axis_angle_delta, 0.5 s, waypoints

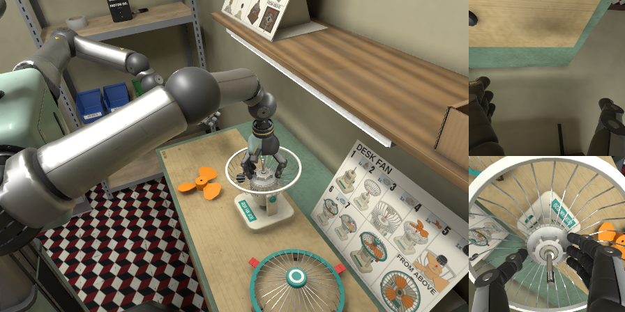R 625 1 191, -1 1 -100, -78 63 1, 64, tips 0 -41 145, 23 41 146, 0 41 147, -23 40 146. L 572 377 255, 76 11 -64, -3 99 13, 126, tips 0 92 134, 23 -91 135, 0 -90 136, -23 -90 136. Base. Camera 310 -695 850, 24 75 -61, 92 -37 -10

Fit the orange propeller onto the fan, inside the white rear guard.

right position: 0.0 0.4 0.0; rotation: 0.01 -0.01 1.00 62.5; gripper: 6.4; thumb: 0.0 0.0 0.0; index: 0.0 0.0 0.0; middle: 0.0 0.0 0.0; ring: 0.0 0.0 0.0
left position: 0.0 0.0 0.0; rotation: -0.45 -0.89 -0.12 0.1; thumb: 0.0 0.0 0.0; index: 0.0 0.0 0.0; middle: 0.0 0.0 0.0; ring: 0.0 -0.1 -0.1
base: 0.0 0.0 0.0
